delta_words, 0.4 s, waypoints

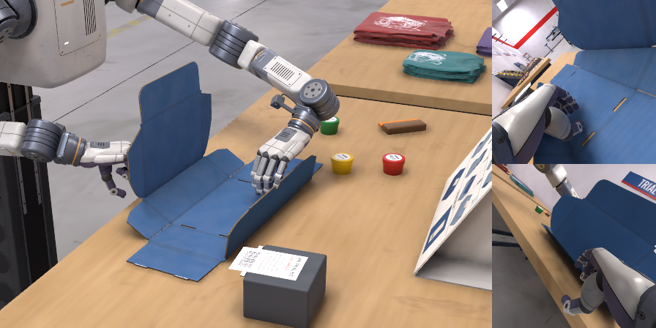R -230 737 1552, 51 86 4, 84 -51 16, 43, tips 16 7 119, 15 86 120, 6 43 74, -10 40 66, -22 39 60. L 45 749 1552, -16 97 -18, 68 24 69, 23, tips 17 -29 123, 21 -67 125, 4 -67 125, -12 -68 122, -28 -70 109. Base. Camera 1571, 0 41 91, 100 0 0

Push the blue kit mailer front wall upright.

R right 17 down 7 away 12 tipnear 1 cw 2 tipleft 5t499500500i500499500m500500500r499500500l500500500 L left 4 down 25 near 1 tipleft 1 open 5t497506502i500500500m500500500r500500500l500500500
